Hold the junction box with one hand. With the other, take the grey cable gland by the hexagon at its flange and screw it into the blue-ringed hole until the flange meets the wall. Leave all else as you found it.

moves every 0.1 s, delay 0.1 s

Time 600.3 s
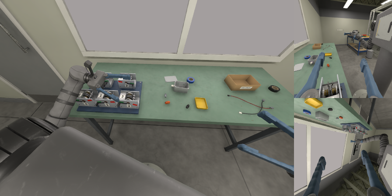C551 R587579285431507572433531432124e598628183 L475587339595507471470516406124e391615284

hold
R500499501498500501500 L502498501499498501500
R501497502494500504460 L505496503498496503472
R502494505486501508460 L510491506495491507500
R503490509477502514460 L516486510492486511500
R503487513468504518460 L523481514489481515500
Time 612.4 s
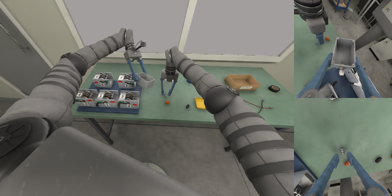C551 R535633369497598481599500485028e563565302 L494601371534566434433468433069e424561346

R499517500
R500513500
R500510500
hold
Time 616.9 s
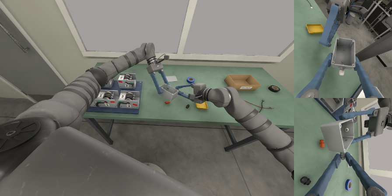C551 R550617364447552567482416551016e630594251 L529613358541563434432473432069e441578345

hold
hold
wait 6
R498498497
R496497494
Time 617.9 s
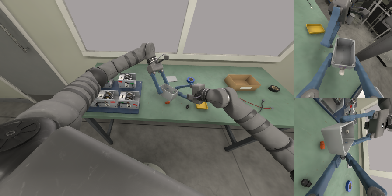C551 R549617364447552567482416551016e629595251 L529613358541563434432473432069e441578345

R495496493
R495497494
R496499496
hold
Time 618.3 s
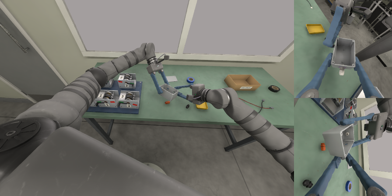C551 R547615362447552567482416551016e629595251 L529613358541563434432473432069e441578345

R497500499
hold
R497500499
hold
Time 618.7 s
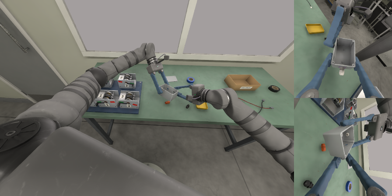C551 R547616361447552567482416551016e629595251 L529613358540563434432473432069e441578345

R499500499494498495500
R499500499488496489500
R499500499482493483500
R499501499479492480500
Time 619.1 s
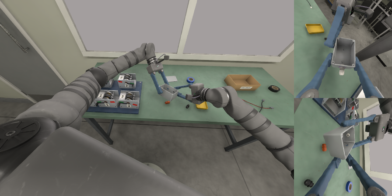C550 R549617359448557564478419554016e632594251 L532614356540563434431473433069e444579344

R499501499478491478500
R500501499477491478500
R500501498477491478500
R500500498478492479500
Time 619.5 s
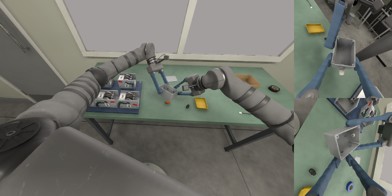C551 R546616361461583540452445568016e624572274 L529613358540563434432473432069e441578345

R501500499481493481500
R501500500485495485500
R503501502490497490500
R503501502
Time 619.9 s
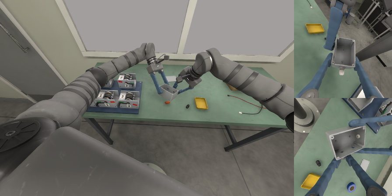C551 R547616361475595521439468572016e616561283 L529613358540563434432473432069e441578345

R503501502
R503501502 L500499499500500499500
hold
hold
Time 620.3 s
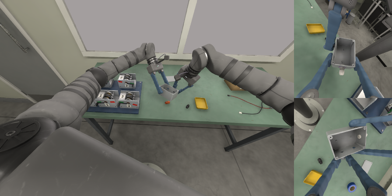C551 R547616361479596517437474573016e613558286 L530613358541563434432473432069e441578345

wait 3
R501501500
R500500500500501500520
hold
R500500500
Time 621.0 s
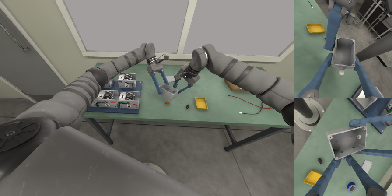C551 R547616361479596516437474573016e614558286 L530613358541563434432473432069e441578345

hold
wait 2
R500500500500500500473
R502501502
R504501503499500502500 L500501500501501499500
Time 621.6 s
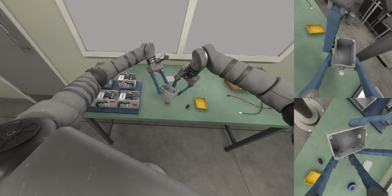C551 R547616361479596517437474573036e614558286 L529613358541563434432473432069e441578345

R506500504497499506510 L501502500504502495500
R507498502494498511505 L502504501508505491500
R508496499490494517500 L503506502513508485500
R509493497488489522500 L503508502517512480500
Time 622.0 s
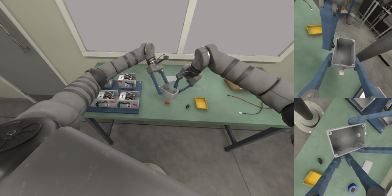C551 R548616362472595512438472573014e614560285 L530613358543564437429481432069e439579345

R509491494488483527500 L505509502521514476500
R506488491490478531500 L507509503523516472500e484519490
R504488488494475533500 L509508504525516471500
R503487488498473534494 L509508504524515472500
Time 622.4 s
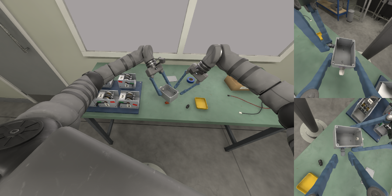C551 R551614360450586495435466568036e613562285 L531616359549566443419510442069e435582343

R502489489506471532500 L508507504523513475500
R499492490515468529500 L508506504521512478500
R496497492528464526500 L505504503516509483500
R494501494539461523500 L504503502511506489500
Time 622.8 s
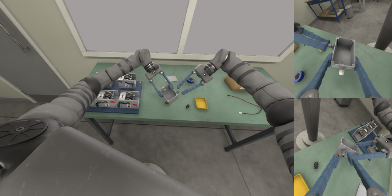C551 R552610356427564477433441545030e608565288 L534618360560564451420546462069e431588340

R493504496549459521500 L502502501506503494500
R492505497554457521500
R492506497556457520500
R492506497557457520500
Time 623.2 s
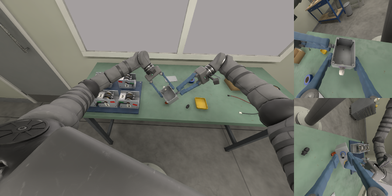C551 R550611355423558472445418483030e605567290 L535619361563562454423557472069e429590338

R492506497557457520500
R493505497557457521500
R494505498554460520500
R495504498548464518500
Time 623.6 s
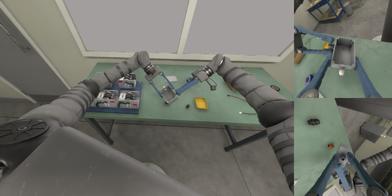C550 R550614352423558472486443419030e608569287 L538620359563562454423558472069e432591337

R497503499538472514500
R498502499527480509500
R498501500516488505500
hold
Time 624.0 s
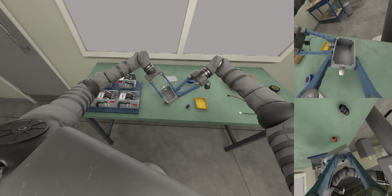C551 R546614353423558472526488404030e606569289 L535619361563562454423558472069e429590338

R498500500
hold
hold
hold
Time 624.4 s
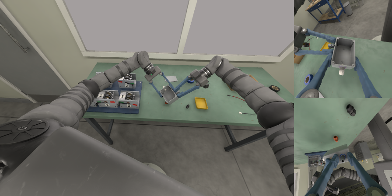C551 R546614353423558472529493405030e606569289 L535619361563562454423558472069e429590338

hold
hold
hold
hold
R499500501500500501479
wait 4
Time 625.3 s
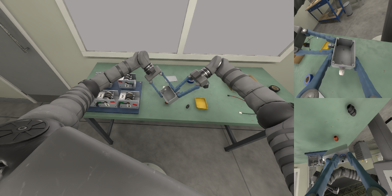C551 R546614353423557472530493405027e605569289 L535619361563562454423558472069e429590338

hold
R500500500496503499500
R500500501481515493500
R500500501463528487500
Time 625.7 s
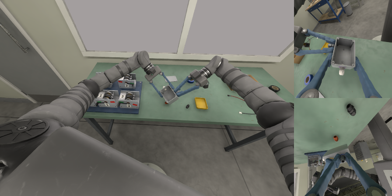C551 R546614353423557472529491405014e605569289 L535619361563562454423558472069e429590339

R500500501449539481494
R500500501442544479500
R500500501439546478500
R500500500438547478500
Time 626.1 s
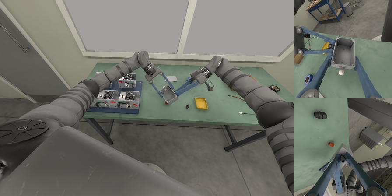C551 R546614353423558471486442420014e605569289 L535619361563562454423557472069e430590339

R500500501438547478500
R500500501438547478500
R500500501438547478500
R499500501438547478500e501504499
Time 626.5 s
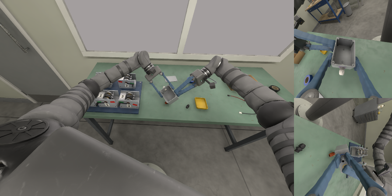C551 R546614353423557472443418488014e605569289 L535619361563562454423557472069e430590339

R499500500438547478500e501504499
R500500501438547478500e500504499
R500500501438547478500
R500500501438547478500
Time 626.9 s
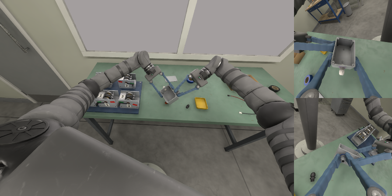C551 R546614353423558472441453565014e605569289 L535619361563562454423557472069e430590339

R500500501438547478500
R499500500438547478500
R499500501438547478500
R499500500438546478500
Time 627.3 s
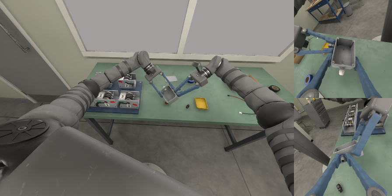C551 R546614353423558472481521596015e605569289 L535619361563562454423557472069e430590339

R499500501438546478500
R499500501439547478500
R499500500439547478500
R499500500439547478500
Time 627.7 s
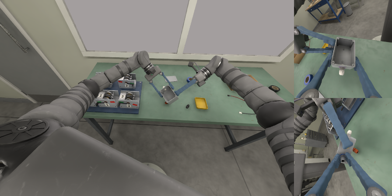C551 R546614353423558472534574558016e605569289 L535619361563562454423557472069e429590339

R499500501438547478500
R499500501441545480512
R499500501457533485500
R499500501475519492500
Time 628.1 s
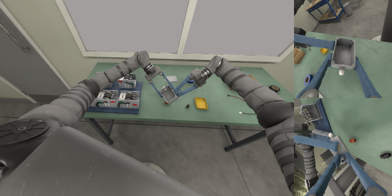C551 R546614353423558472563575481016e605569289 L535619361563562454423557472069e430590339

hold
R499501500496503499500
L500498501
R500501499503499501500
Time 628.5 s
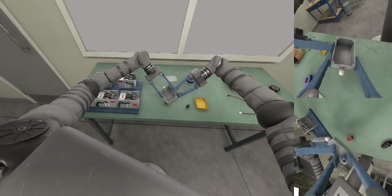C551 R546614353423557472564568464027e605569289 L535620360563563454423557473069e430590339

R501501500519487507500
R501500500537473513500
R501500500551462518500
R500501501558457520500
